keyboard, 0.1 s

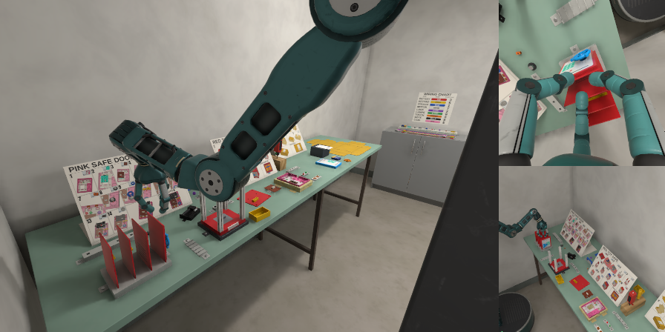R -273 358 602, 1 100 0, -17 0 -99, 24, tips 0 -21 153, 17 10 153, -17 10 153. Base. Camera 559, 0 35 94, 100 -1 0

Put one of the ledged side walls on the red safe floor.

> a21 f2 s18 q5 x1
